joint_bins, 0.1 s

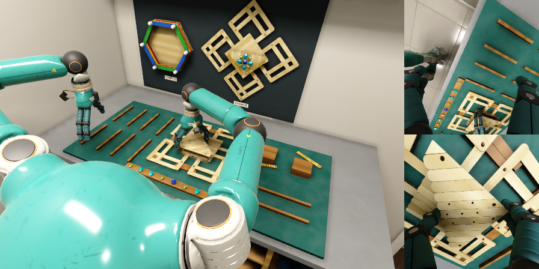R joints 112 27 -73 65 88 -89 -68, 577 28 855, 1 1 -100, -64 77 0, 108, tips 0 -63 146, 12 61 147, -12 62 148. L joints 122 105 -81 124 -70 92 66, 392 338 983, 1 0 -100, 94 33 1, 126, tips 0 88 138, 12 -86 139, -12 -87 139. Torso joints 394. Base. Camera -163 -289 1507, 75 28 -60, 36 -93 2

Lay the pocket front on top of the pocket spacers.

128 127 128 128 128 128 128 187 128 128 128 128 128 128 128 128 128 128 128 128 128 128 128 128 255 128 128 128 128 128 128 128 128 128 128 128 128 128
